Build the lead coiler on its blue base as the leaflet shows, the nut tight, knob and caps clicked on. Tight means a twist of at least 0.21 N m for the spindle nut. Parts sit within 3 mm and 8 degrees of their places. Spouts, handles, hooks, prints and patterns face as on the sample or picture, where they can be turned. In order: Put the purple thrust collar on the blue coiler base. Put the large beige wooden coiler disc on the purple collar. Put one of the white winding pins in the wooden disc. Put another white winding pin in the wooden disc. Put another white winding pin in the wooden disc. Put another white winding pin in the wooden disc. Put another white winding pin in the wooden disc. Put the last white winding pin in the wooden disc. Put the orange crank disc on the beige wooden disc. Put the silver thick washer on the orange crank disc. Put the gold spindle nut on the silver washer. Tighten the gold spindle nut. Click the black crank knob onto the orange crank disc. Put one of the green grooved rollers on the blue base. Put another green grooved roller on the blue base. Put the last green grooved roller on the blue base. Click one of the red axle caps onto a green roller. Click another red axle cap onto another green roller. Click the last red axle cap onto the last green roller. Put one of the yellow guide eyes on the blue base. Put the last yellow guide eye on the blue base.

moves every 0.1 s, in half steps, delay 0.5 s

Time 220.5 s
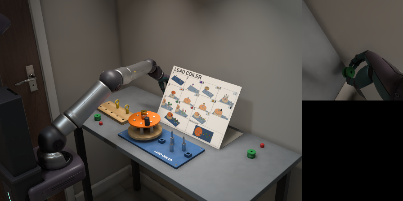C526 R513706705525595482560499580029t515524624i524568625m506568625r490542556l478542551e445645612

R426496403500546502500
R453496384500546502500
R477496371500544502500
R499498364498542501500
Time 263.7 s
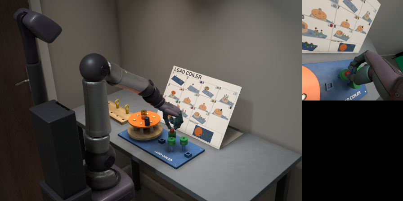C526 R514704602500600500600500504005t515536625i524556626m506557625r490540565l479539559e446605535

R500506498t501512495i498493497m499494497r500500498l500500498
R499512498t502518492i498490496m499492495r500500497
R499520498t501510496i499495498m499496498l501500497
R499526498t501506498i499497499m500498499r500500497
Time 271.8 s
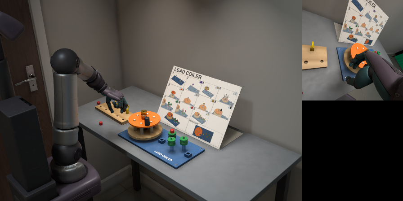C526 R445703644501600500600499504031t515524624i524570625m507570625r490540566l478539559e418608565

R470532524
R488516509
hold
hold
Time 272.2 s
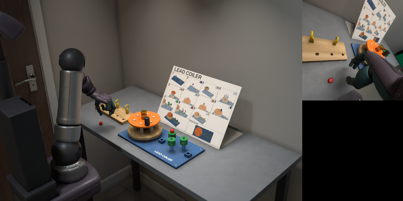C526 R429713657500600500600500504031t515524624i524570625m507570625r490540566l478539559e418615583

hold
hold
hold
R501498496
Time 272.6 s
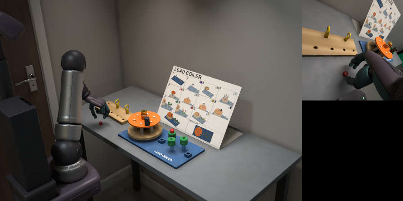C526 R423719662500600500600500504031t515524624i524570625m507570625r490540566l478539559e417618588

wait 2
R501516496
R501534496t500505500i500495500m500495500
R499548496
R499546498t500505500i500495500m500495500
R499530498t500504500i500494500m500495500
R500514498t500504500i500495500m500495500
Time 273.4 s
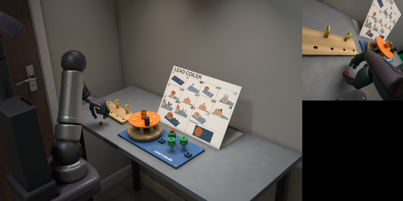C526 R423719662500600500600500504031t515524624i524570625m507570625r490540566l478539559e418618588

Rt500504500i500494500m500495500
Rt500504500i500494500m500495500
Rt500499500i499494500m500495500
Rt500503499i499498499m499499499
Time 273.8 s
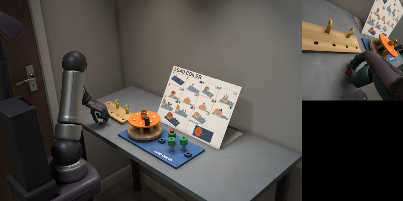C526 R423727662500600500600500504020t515529624i524564626m507564625r490540566l478539559e417620592

Rt501510497i499497498m499498498r500500498l501500499
Rt502517495i499496497m499496497r500500497l501500497
Rt502516495i499494497
Rt501513496i498492498m500494498r500500497
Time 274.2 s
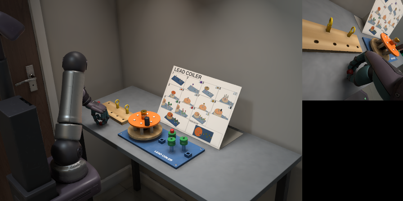C526 R424727662500600500600500504012t515531625i524558626m507559626r490540566l478539559e417620592

Rr500500497l501500498
Rl501501498
R499490498m500494497r500500497l500501498
R499472498i499492497l500500498
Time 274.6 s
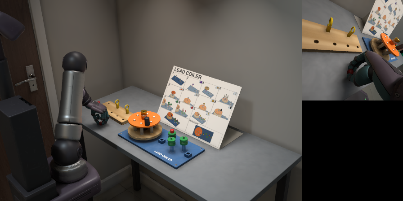C526 R424727662500600500600500504010t515534624i524559625m506559625r491540563l479539557e417620592

R503444497r499500497l500500498
R508412492e505472452
R518390484e507464434
R533378473r500501499l500501499
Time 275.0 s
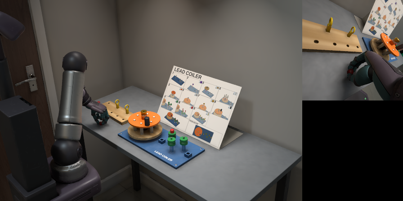C526 R423727662500600500600500504010t515534624i524558626m506558625r491540560l479540554e417620592

R550380462
R565388449
R580404439r500501499l500501499
R590420431
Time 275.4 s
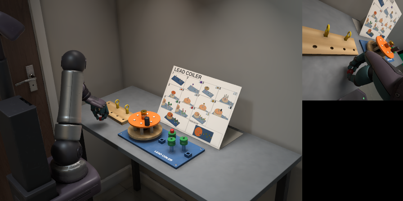C526 R425713660500600500600500504010t515534624i525558626m506558625r490540558l479540553e418616585

R600436425
R604448422r500502499
R607460418
R612470417
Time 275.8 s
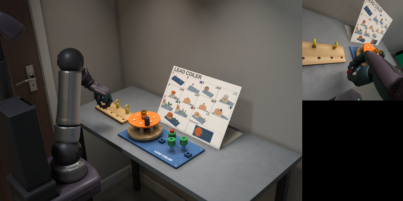C526 R434697654500600500600500504010t515534624i524558626m506558625r490541557l478541552e418609569

R612480415
R614486416500500498500
R612490415
R613494413
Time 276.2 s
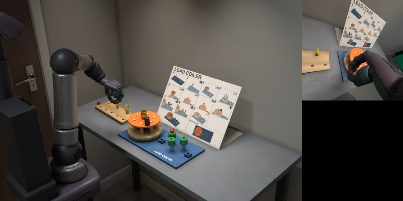C526 R454687640500600500600500504010t515534624i524558626m506558625r490543556l478542551e415606555

R613498413
R615502414
R614504416
R614508416
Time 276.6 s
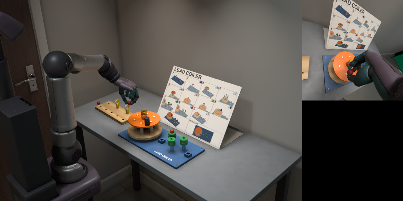C526 R470685629500600500600500504010t515534624i524558626m506558625r490543556l478542551e412605546

R612512415
R612516415
R610524417
R609532419
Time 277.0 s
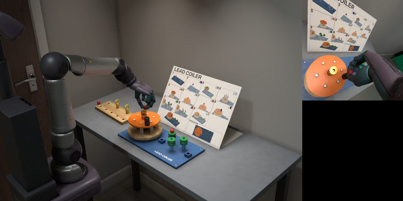C526 R492685613500600500600500504010t515534624i524558626m506558625r490543556l478542551e410605544

R602546423
R590564431
R566574448
R538572468
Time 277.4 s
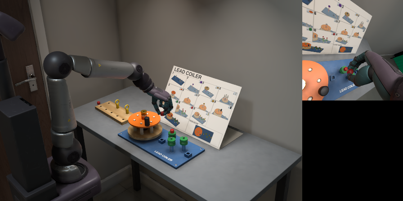C526 R508687602500600500600500504010t515534624i524558626m506558625r490543556l478542551e415605547

R516554485
R503530495
hold
hold
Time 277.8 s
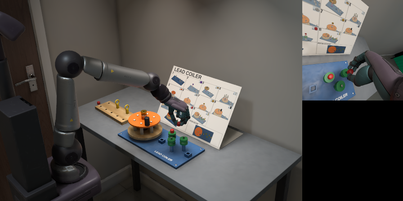C526 R525699590500600500600500504010t515534624i524558626m506558625r490543556l478542551e425607551

hold
hold
hold
R498498500
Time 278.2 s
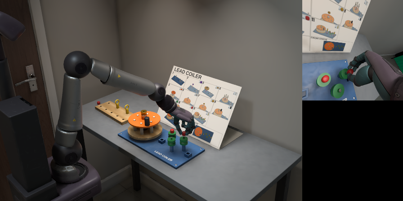C526 R526704589500600500600500504010t515534624i524558626m506558625r490543556l478542551e429608553

hold
Ri498492497m500495498
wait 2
R496502499
R496504501
R496508501
R498508500
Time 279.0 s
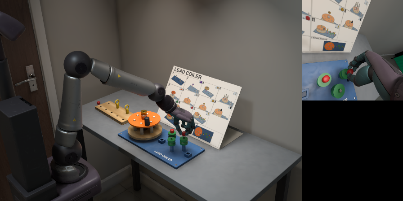C526 R526704589500600500600500504010t515534624i524558625m506558625r490543556l478542551e429608553

R499510498
R499512498
R499514498
R499514498
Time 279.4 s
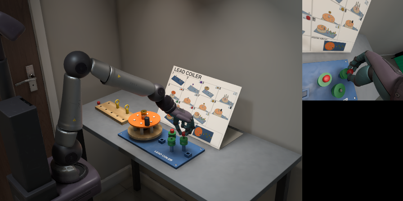C526 R526705589500600500600500504010t515534624i524558625m506558625r490543556l478542551e429608554

R499512498
hold
hold
hold
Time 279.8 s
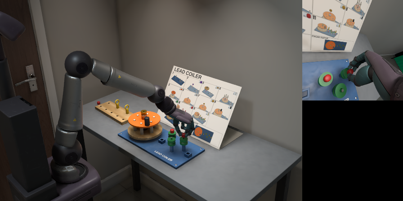C526 R526706589500600500600500504010t515534624i524558625m506558625r490543556l478542551e430608554

Rt501506498i499496498m500497499
R500496500t501500500i500499500m500499500
R500488500t500498500i500502500m500502500
R500480500t500498500i500503500m500503500
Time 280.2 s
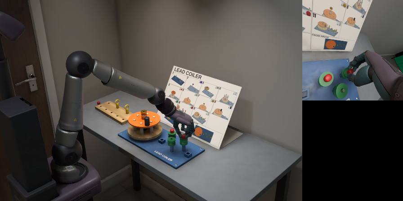C526 R526708589500600500600500504010t514534624i524558625m506559625r490543556l478542551e430608555

R500476498
R502478499i500501500
Rt500501500i500502500m500501500r500499502l500499501
Rt501500500r500498504l501498503
Ri499502500m500501500r500499503l501498506
